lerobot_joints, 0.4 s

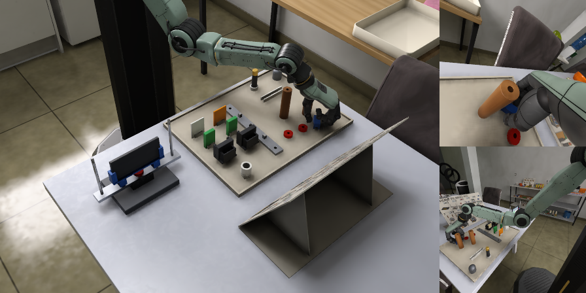R joints -60 31 70 12 -68 -21, 371 627 793, 0 -3 -100, 17 99 -3, 30, tips 20 32 149, 31 80 150, 8 81 150, -14 48 80. Torso joints 609. Base. Camera 1455 265 1778, -70 3 -71, 4 100 1
{"j1.pos": -60.4, "j2.pos": 31.4, "j3.pos": 69.9, "j4.pos": 12.0, "j5.pos": -68.1, "j6.pos": -21.3, "grip.pos": 26, "thumb_x.pos": 19.6, "thumb_y.pos": 31.7, "thumb_z.pos": 149.1, "index_x.pos": 30.8, "index_y.pos": 80.5, "index_z.pos": 150.0, "middle_x.pos": 7.9, "middle_y.pos": 80.7, "middle_z.pos": 150.1, "ring_x.pos": -13.6, "ring_y.pos": 48.3, "ring_z.pos": 79.7, "t1.pos": 609.4, "forward.pos": 0.0, "left.pos": 0.0, "turn_left.pos": 0.0}

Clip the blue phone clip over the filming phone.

{"j1.pos": -60.4, "j2.pos": 31.4, "j3.pos": 69.9, "j4.pos": 12.0, "j5.pos": -68.1, "j6.pos": -21.3, "grip.pos": 2, "thumb_x.pos": 19.7, "thumb_y.pos": 41.5, "thumb_z.pos": 149.1, "index_x.pos": 30.8, "index_y.pos": 71.2, "index_z.pos": 150.1, "middle_x.pos": 7.9, "middle_y.pos": 71.2, "middle_z.pos": 150.2, "ring_x.pos": -13.5, "ring_y.pos": 48.3, "ring_z.pos": 79.8, "t1.pos": 609.4, "forward.pos": 0.1, "left.pos": 0.0, "turn_left.pos": 0.0}
